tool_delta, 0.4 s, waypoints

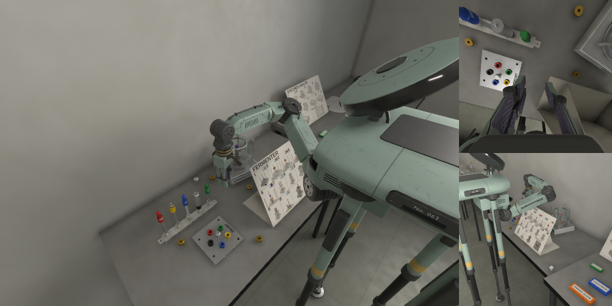R -45 653 658, 0 100 0, 49 0 87, 36. Base. Camera 862, -3 61 79, 100 4 0

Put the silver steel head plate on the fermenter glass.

R458349552500500500500 B500500500
